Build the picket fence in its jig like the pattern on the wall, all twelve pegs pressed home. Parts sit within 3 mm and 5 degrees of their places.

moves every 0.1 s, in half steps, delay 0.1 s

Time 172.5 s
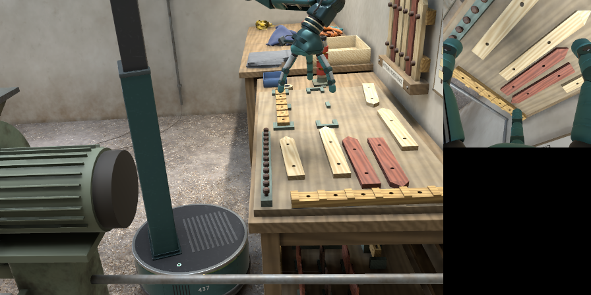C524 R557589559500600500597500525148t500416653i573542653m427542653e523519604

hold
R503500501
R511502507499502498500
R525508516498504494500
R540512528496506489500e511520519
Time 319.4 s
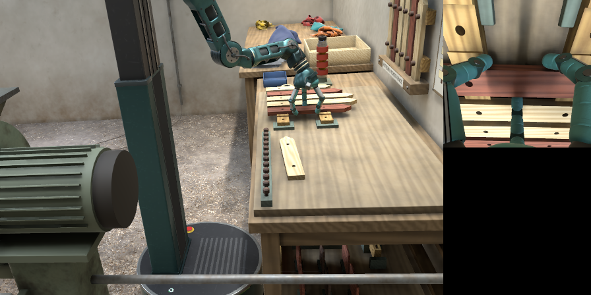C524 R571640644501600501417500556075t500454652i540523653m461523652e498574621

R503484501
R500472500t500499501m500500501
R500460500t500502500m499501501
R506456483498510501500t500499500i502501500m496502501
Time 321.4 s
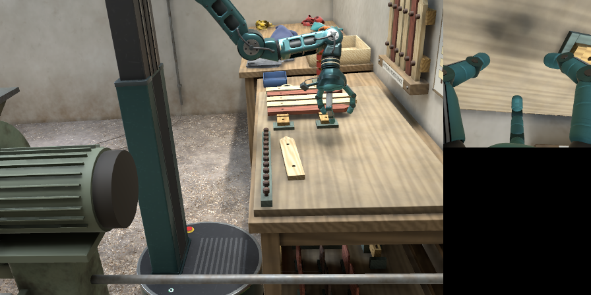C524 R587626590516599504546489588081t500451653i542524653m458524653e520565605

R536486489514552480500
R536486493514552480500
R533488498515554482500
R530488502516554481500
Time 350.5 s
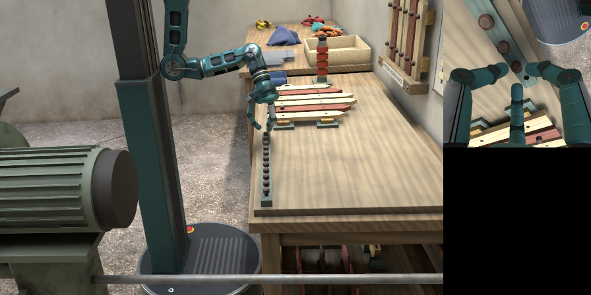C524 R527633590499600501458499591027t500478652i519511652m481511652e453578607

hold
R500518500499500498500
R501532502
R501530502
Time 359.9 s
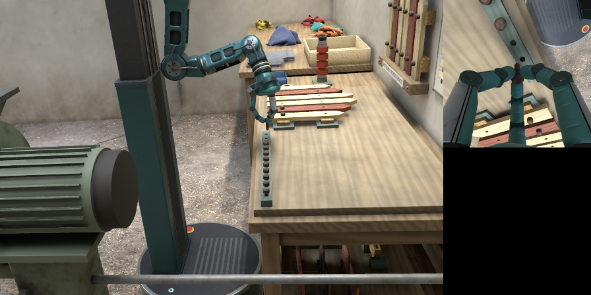C524 R529624591501600499455501589011t500488651i512507652m487508652e455578607

R536492621500486500500i468482473
R536498621500486500500
R536500621503486501500
R536502621503486501500
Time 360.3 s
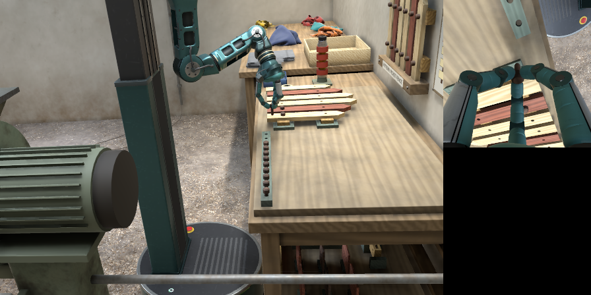C524 R536622616501600498446502584011t500488651i512507652m487508652e467580605

R536502621503486501500
R534502622503486501500
R534502620502486499500i467482472m534481471
R534504613502486499500
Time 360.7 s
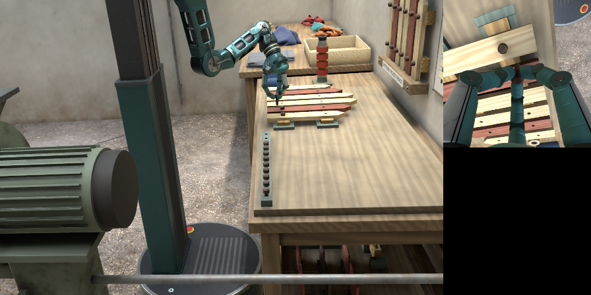C524 R543622642500600499437501578011t500488651i512507652m487508652e482579615

R531506601502488499500
R522512577502490499500i467482472m534481471
R514516550i467482472m534481471
R506512521503498501500i467482472m534481471
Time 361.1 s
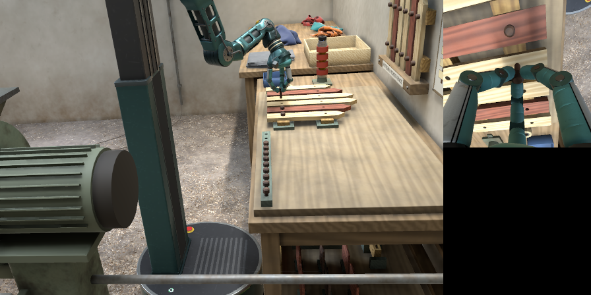C524 R549624664501600499431501572011t500488651i512507652m487508652e492575629

R502504506i467482472m534481471
Ri467483472m534481471
Ri467483473m534481471
R500502500i467483473m534481471
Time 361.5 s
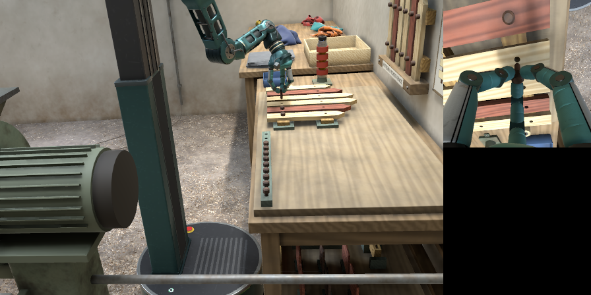C524 R550625667500600500430500571011t500488651i512507652m487508652e493574631

R500514500i467483473m534481471
R499528498i467483473m535481471
R499532498i467483473m535481471
R499530498i467483473m535481471
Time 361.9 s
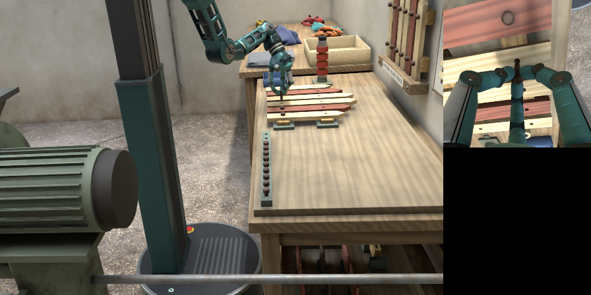C524 R550628667500600500430500571011t500488651i512507652m487508652e493574630

R500526500i467483473m535481471
R500522500i467483473m535481471
R500518500t500524485i467483473m534481471
R500516500t500519489i473487481m528485479
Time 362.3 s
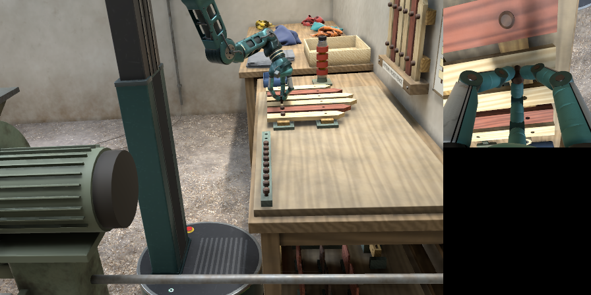C524 R550634667500600500430500571011t500488651i512507652m487508652e493574630

Rt500507497i490495495m511494495
R500504500t500499500i500500501m500500501
Rt500499500i501500500m499500500
R500502500t500499499i501501499m499501499
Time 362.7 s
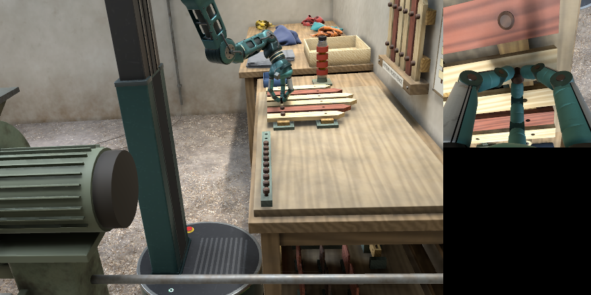C524 R550635667501600501430500571013t500486652i513507652m486508653e493574630

R498484501t500498499i501501499m499501499
R495464504t500495500i505503500m496502500
R487464516t500493501i506503500m496502500
R479476523t500495501
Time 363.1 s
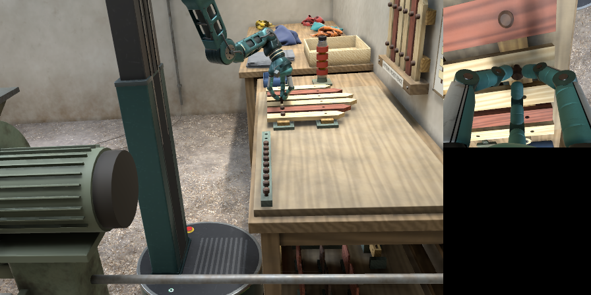C524 R549632667500600500430500571019t500483651i515509652m483510652e493574630

R484496519i502501500m499501500
R492516507
R498530501
R500534500
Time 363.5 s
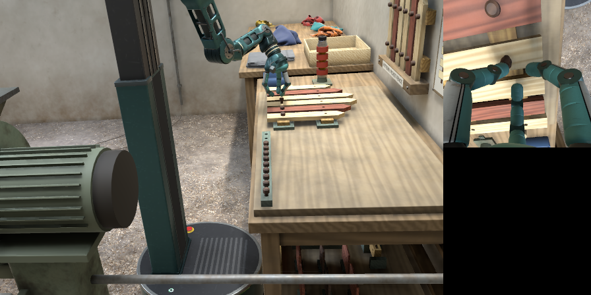C524 R546630671501600500430500571028t500478652i519511652m481511652e492574632

R497538499t500497502
R498540501
R499528503t500496503
R496526501t500492505
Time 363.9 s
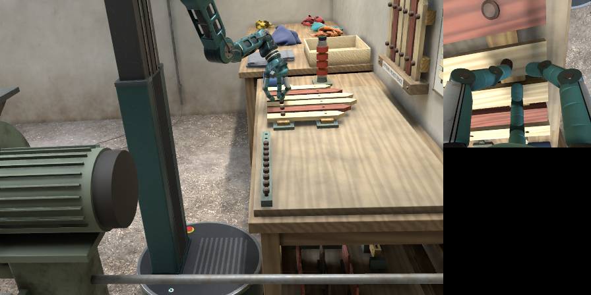C524 R547634670502600500430501572024t500483649i519511652m481511652e492573632

Rt500490506
Rt500488506
R496522501t500487507
R496504501t500486507
R496484495t500485507
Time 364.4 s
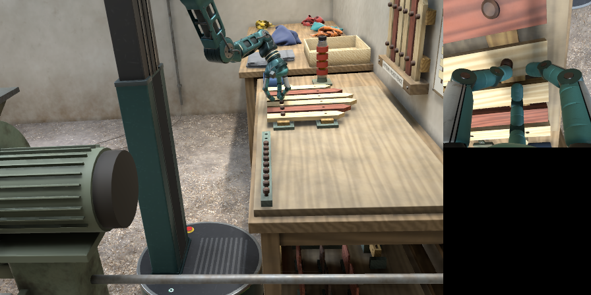C524 R547634670502600500430502572024t500483649i519511652m481511652e492573632

R492474462501502502500t500486505
R485470426501506502500t500498500
R477478391501510502500t500506497
R470488373500514500500t500508497
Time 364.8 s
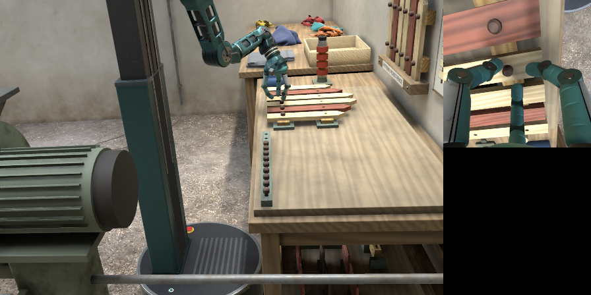C524 R545630663501600500431501573034t500469656i519511652m481511652e489576626

R470496366500514500500t500506498
R470500368500514500500
R471502370498512501500
R470500368498512501500
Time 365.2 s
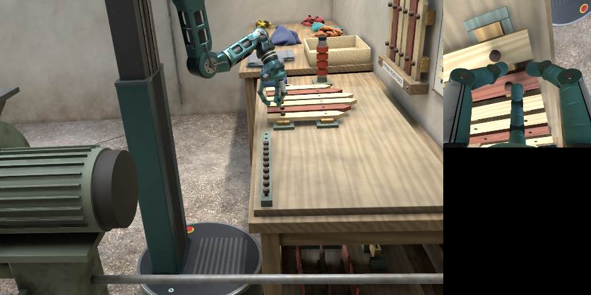C524 R539628635500600501439499579028t500477653i519511652m481511652e475580610

R471500366497514499500
R470502366497514499500
R470502368497514499500
R472502367498514501500
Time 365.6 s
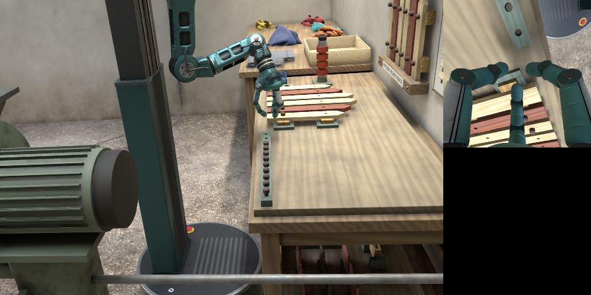C524 R532628606500600501447500585028t500477653i519511652m481511652e460579604

R473506371498512501500
R475512381497510499500
R482520411497508499500
R489526442497506499500
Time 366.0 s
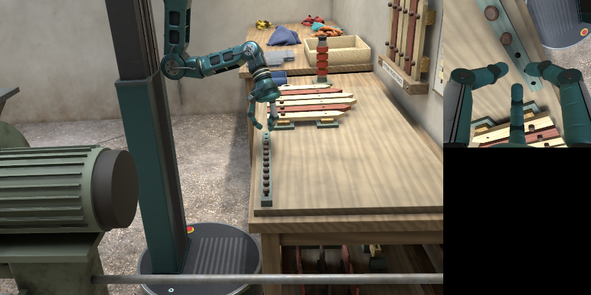C524 R526629579500600501455499589028t500477653i519511652m481511652e455578612

R496518472
R500506489498502501500
hold
hold
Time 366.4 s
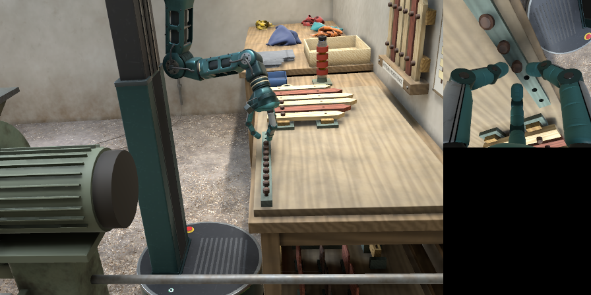C524 R525633571501600500458500591028t500477653i519511652m481511652e457578614

R501518502
R501534502
R501532502498500501500
R503520501t500504499i499499500m502499500
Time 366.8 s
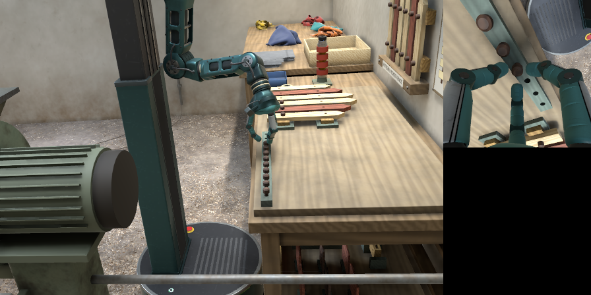C524 R525636572500600500458500591028t500477653i519511652m481511652e457578613

R502510499t500506499i494496500m507496500
R500504500t500505500i492495501m508495500
Rt500504500i497498500m504498500
Rt500504500i496498500m504498500
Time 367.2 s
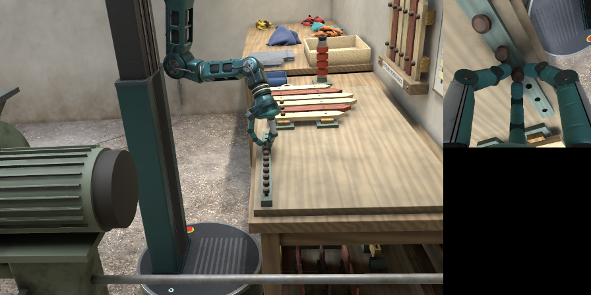C524 R525639572500600499458501591018t500482652i515509652m486508653e457578613

Rt500506498i491495496m508495496
Rt500518490i476486484m524486484
Rt500528481i465480469m535480469
R500496500m534481471
